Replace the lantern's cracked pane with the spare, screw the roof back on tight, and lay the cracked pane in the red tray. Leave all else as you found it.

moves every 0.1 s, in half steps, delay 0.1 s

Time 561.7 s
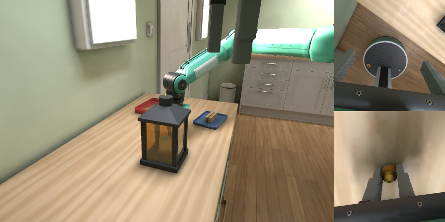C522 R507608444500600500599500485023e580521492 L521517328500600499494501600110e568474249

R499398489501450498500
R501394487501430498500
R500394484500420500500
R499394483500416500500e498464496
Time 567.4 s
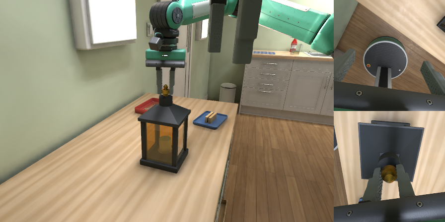C522 R499555408500600500402500518023e567484470 L521517328500600499494501600110e568474249

hold
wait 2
R503498500500500500500
hold
hold
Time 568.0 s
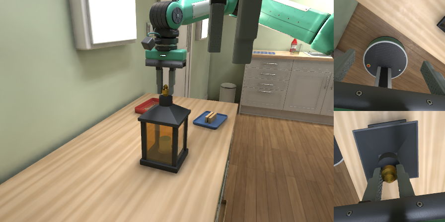C522 R499555408500600500406500533023e567484470 L521517328500600499494501600110e568474249

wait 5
R503498500500500500513
R503500500
hold
R503500497
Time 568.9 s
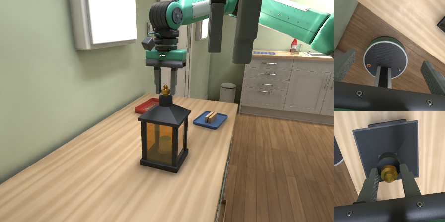C522 R499555408500600500406500533036e567484470 L521517328500600499494501600110e568474249

R503500497502494501500
R503498497502476501500
R501498498500452500500
R501498498498426499500
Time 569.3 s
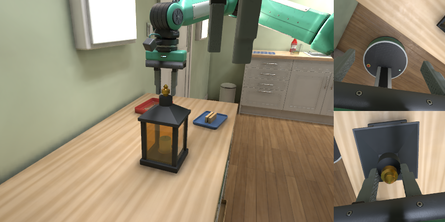C522 R499555408500600500403500526036e567484470 L521517328500600499494501600110e568474249

R503498500501404498500e493514499
R503498500500394500500
R504498498500394500500e493516499
R504498498500394500500
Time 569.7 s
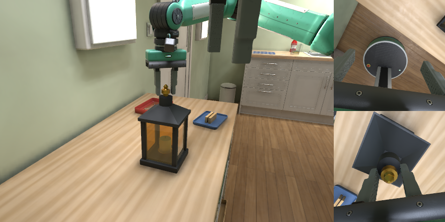C522 R499555408500600500407500463036e566487471 L521517328500600499494501600110e568474249

R503496497500392500500e493512496
R501498498501392498500
R501500498501394498500
R503500500500394500500e494516500
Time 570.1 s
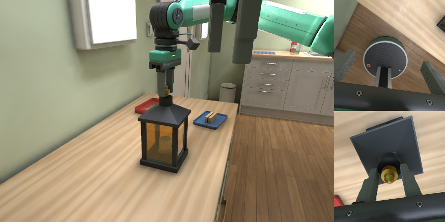C522 R499555408500600500460500408036e566490472 L521517328500600499494501600110e568474249

R503498500500394500500
R504496498500392500500e494512498
R504498498500392500500
R501498498500394500500e494512498
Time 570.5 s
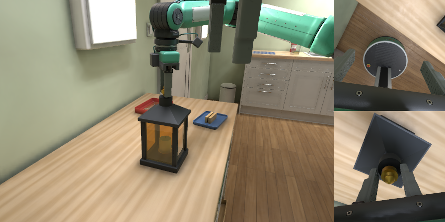C522 R499555408500600500536500407036e566493473 L521517328500600499494501600110e568474249

R501498498501394498500
R501498498501392498500e494512498
R504498498500392500500
R504498498500394500500e497512500
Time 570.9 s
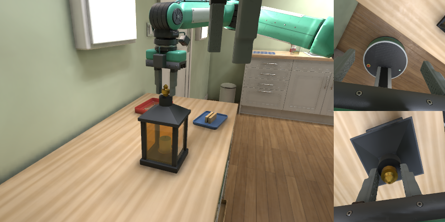C522 R499555408500600501591500460036e565496473 L521517328500600499494501600110e568474249

R504498498500394500500
R501498498500394500500e494506495
R501498498500392500500
R503496497500392500500
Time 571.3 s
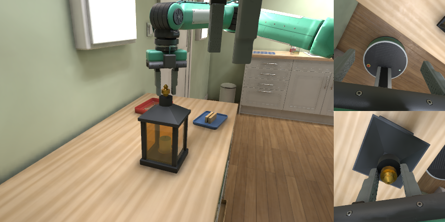C522 R499555408500600500594500535036e565498474 L521517328500600499493501600110e568474249

R504498498500394500500e492508493
R503498500500394500500
R501496498500392500500
R501498498500392500500e492508493
